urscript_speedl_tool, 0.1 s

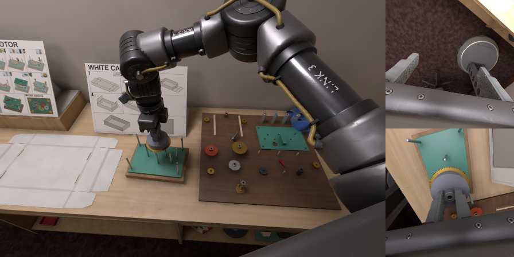R -120 476 395, 0 100 -1, 12 1 99, 19. L -510 340 23, 0 100 0, 96 0 29, 110. Base. Head -17 48. Camera 652, 0 75 67, 100 0 0

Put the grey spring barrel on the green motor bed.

speedl(in_tool([0.164, 0.016, 0.010, 0.00, 0.00, 0.00]), a=5) # right
rq_move(255) # right
speedl(in_tool([0.000, 0.000, 0.000, 0.00, 0.00, 0.00]), a=5) # left
rq_move(0) # left
set_base([0.000, 0.000, 0.00])
set_head([0.00, 0.00])
